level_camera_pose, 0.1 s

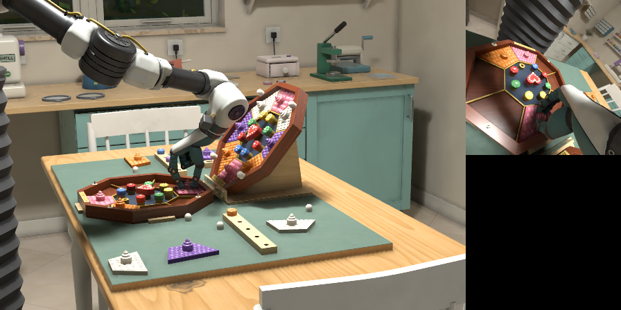R -119 498 1786, 0 100 0, -94 0 33, 12, tips 15 32 124, 24 57 126, 6 61 125, -10 43 56, -22 42 51. Base. Camera 1331, 0 24 97, 100 2 0
R470625696500600500406500533012t500500500i500500500m500500500r500500500l500500500 B500500500

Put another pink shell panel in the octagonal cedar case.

R470626696500600500406500533000t503514496i499492497m500494497l501499500
